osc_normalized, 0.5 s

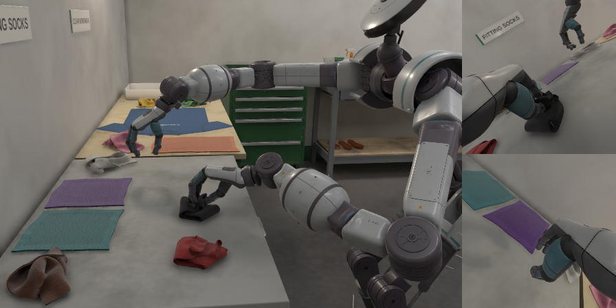R 939 -254 912, 0 0 -100, 99 14 0, 46, tips 21 25 153, 30 91 155, 6 91 155. L 755 79 850, 54 -16 -82, -79 24 -57, 3, tips 22 -47 153, 30 -70 155, 6 -70 154. Base. Camera 817 1332 1394, -12 -95 -30, -99 12 1

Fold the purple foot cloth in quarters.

[0.000, 0.000, 0.000, 0.000, 0.000, 0.000, 0.23, 0.000, 0.000, 0.000, 0.000, 0.000, 0.000, 0.000, 0.000, 0.000, -0.021, 0.003, 0.000, 0.027, 0.091, 0.000, 0.70, -0.002, 0.043, 0.001, 0.000, -0.045, 0.000, -0.001, -0.041, 0.000, 0.000, 0.000, 0.000]
